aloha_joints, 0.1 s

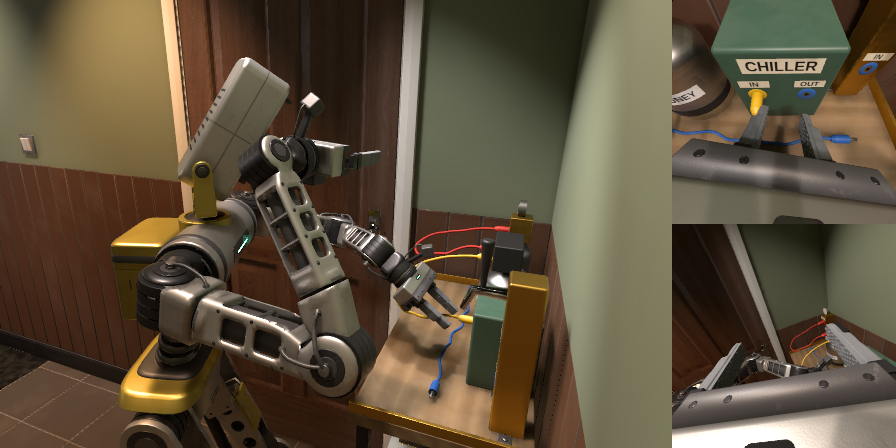R joints 80 22 -11 132 -105 87 38, 324 -45 488, 52 85 -7, 85 -52 -4, 110. L joints 67 31 -72 109 -150 69 44, 552 38 114, 75 -28 -60, -46 -87 -18, 43. Torso joints 413. Base. Camera 347 -840 621, -5 95 -32, 100 5 0
[1.174, 0.548, -1.259, 1.907, -2.611, 1.209, 0.764, 0.39, 1.402, 0.386, -0.195, 2.312, -1.837, 1.527, 0.661, 1.00, 0.413, 0.000, 0.000, 0.000]

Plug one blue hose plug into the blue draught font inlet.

[1.165, 0.571, -1.260, 1.899, -2.504, 1.075, 0.639, 0.39, 1.403, 0.386, -0.196, 2.312, -1.837, 1.527, 0.661, 1.00, 0.413, 0.000, 0.000, 0.000]
